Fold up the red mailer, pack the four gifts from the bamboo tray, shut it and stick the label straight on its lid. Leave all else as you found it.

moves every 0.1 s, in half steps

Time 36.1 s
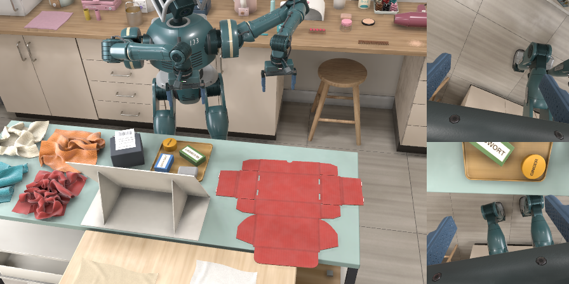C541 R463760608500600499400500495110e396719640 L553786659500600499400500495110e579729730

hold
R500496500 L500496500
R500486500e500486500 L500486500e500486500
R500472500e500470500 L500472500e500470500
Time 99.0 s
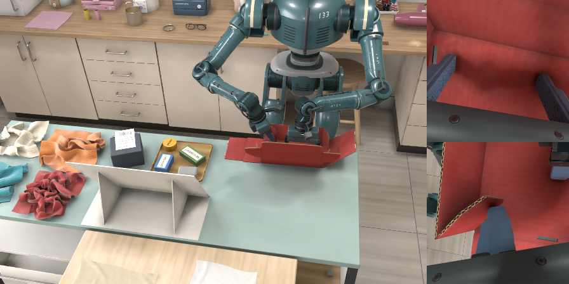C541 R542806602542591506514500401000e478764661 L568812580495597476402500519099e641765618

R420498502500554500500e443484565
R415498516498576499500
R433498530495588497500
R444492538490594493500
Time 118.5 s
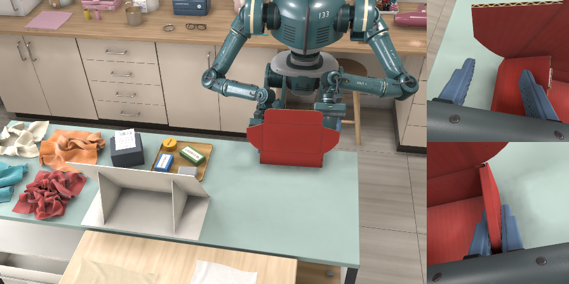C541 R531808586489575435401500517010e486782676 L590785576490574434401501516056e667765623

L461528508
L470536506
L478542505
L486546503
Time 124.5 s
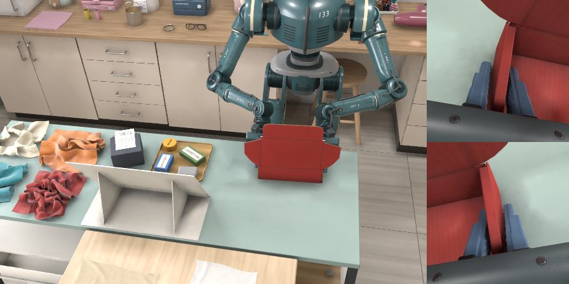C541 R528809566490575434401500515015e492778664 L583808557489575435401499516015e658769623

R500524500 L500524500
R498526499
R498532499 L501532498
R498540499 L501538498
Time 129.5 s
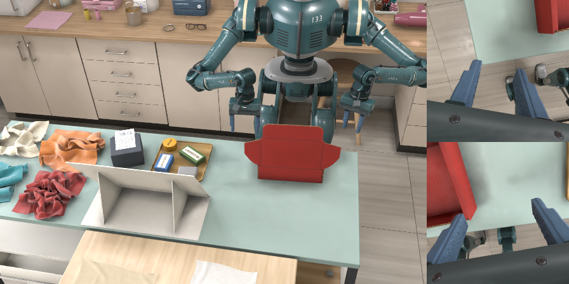C541 R514782586498599486401500515080e471760646 L611783583488598483417500556041e683751623

B517489500
hold
hold
hold
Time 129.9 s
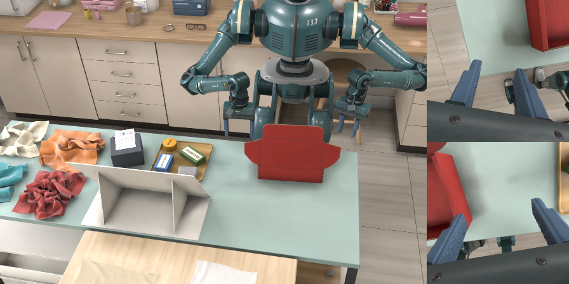C541 R510782582498599486401500515080e468760642 L607783580489598483417500556041e679751619

hold
hold
hold
R452508507504470501497e451464527
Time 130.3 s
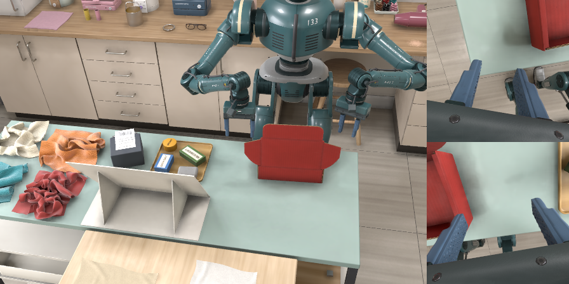C541 R510781583498599486401500515080e468760642 L608782580488598483417500556041e679751619

R402516514508442503500e412428554
R373520519511430502500e413428567
R375520519512428500500e442452560
R379518516512428500500
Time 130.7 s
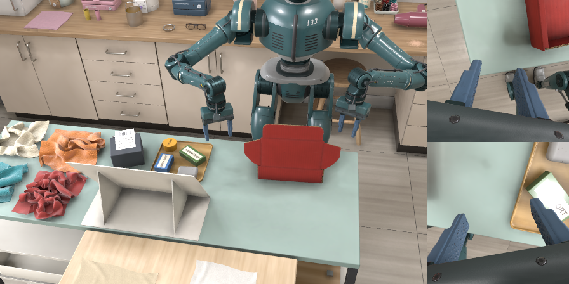C541 R487785585501600493405498469077e452747654 L607782580488598483417500556041e679751619

R381522517511430502500
R396544516509438504500
R420560512507452504500
R455546506503472502500
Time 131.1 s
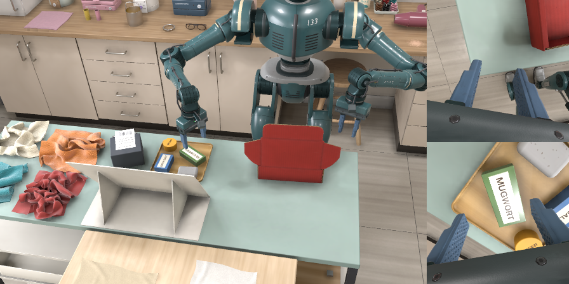C541 R466794588500600500427500432077e447745661 L607782580488598483417500556041e679751619

hold
hold
hold
hold
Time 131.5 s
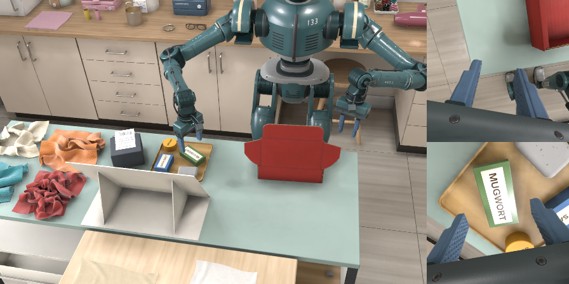C541 R464796589500600500430500428077e447746662 L608783580488598483417500556041e679751619

hold
R503500499
hold
hold
hold
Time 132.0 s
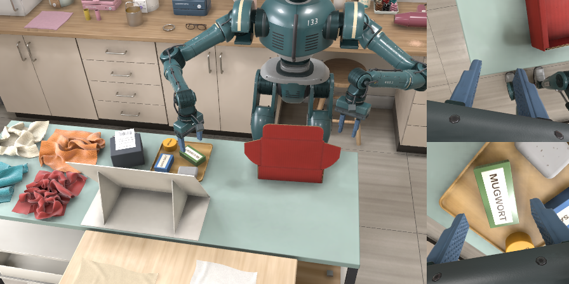C541 R464796588500600500430500429077e447746662 L608782580488598483417500556041e679751619

R500532500500502500500
R500562500500504500500
R500562500
R498540499
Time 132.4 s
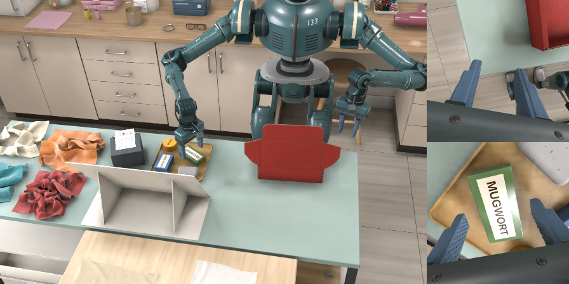C541 R464806588500600500429500430077e448749662 L607782580488598483417500556041e679751619

R500528500
R500526500
R500516500
R500506500
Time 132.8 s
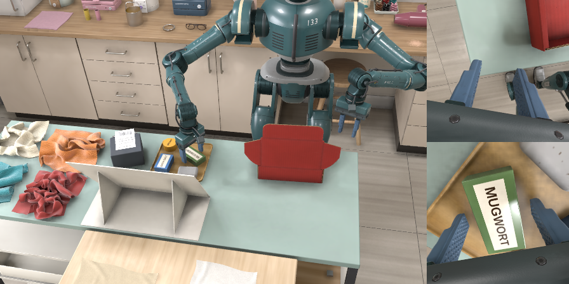C541 R464810588500600500429500430077e449751662 L607782580488598483417500556041e679751619

hold
R500500500500500500460
R500500500500500500460
R500500500500500500460
R500500500500500500460
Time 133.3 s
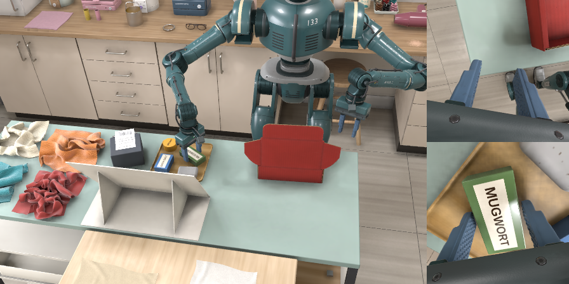C541 R464810588500600500429500430058e449751662 L607783580488598483417500556041e679751619

R500500500500500500460
R500500500500500500460
R500500500500500500490
R500500500500500500490
R500500500500500500490
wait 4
R500450500
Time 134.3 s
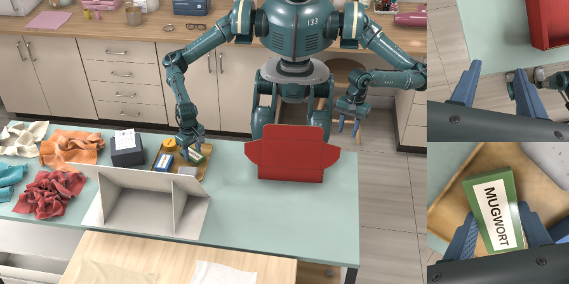C541 R464810588500600500429500430049e449751662 L608782580488598483417500556041e679751619

R506404499500504500500
R527390496500516500500
R555410493500530500500
R587444488500546500500e517494459
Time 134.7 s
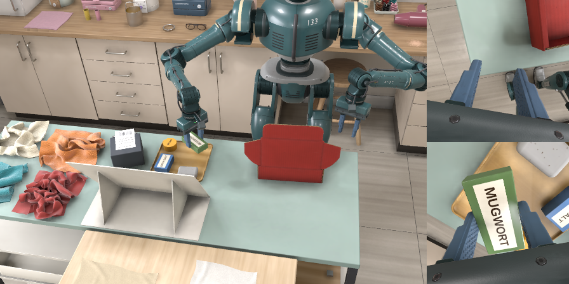C541 R469791588500600500421500438049e448746660 L607782580488598483417500556041e679751619

R608476485500558500500e529508449
R616496483502564501500e539520444
R618500484500566500500e546520441
R619498483500564500500e546506441
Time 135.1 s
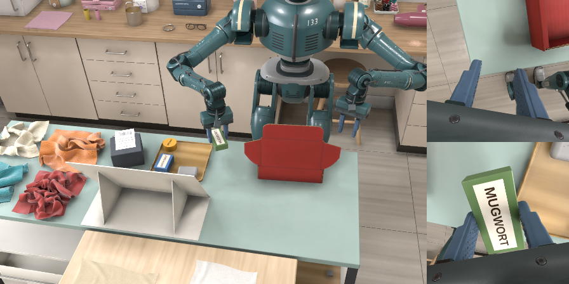C541 R493788585499600500402499478049e456749648 L607782580488598483417500556041e679751619

R617498481500560500500e544490440
R617500479501546498500e551486438
R615500478499532497500
R617498474498518499500
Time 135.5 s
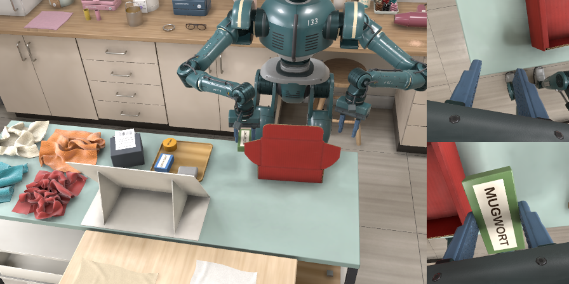C541 R518787581500600500401500512049e468747635 L607783580488598483417500556041e679751619

R616500473
R615500470
R614500469
R616498469
